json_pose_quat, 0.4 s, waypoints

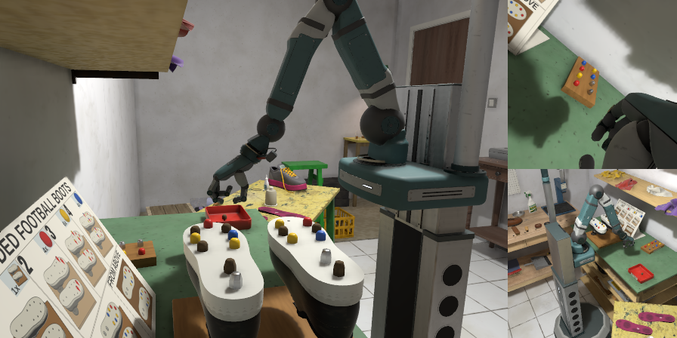R 474 -56 127, 0 -1 -100, 99 -16 0, 12, tips 17 28 107, 17 66 108, 6 44 74. Base. Camera 638 882 409, -24 -95 -19, -97 24 1
{"arm": {"position": [0.474, -0.056, 0.127], "rotation": [0.004, 0.762, 0.648, -0.001], "gripper": 0.012, "thumb": [0.017, 0.028, 0.107], "index": [0.017, 0.066, 0.108], "middle": [0.006, 0.044, 0.074]}, "base": [0.000, 0.000, 0.000]}

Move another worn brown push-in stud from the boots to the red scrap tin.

{"arm": {"position": [0.461, 0.087, 0.180], "rotation": [-0.001, 0.642, 0.767, 0.000], "thumb": [0.017, 0.028, 0.106]}}
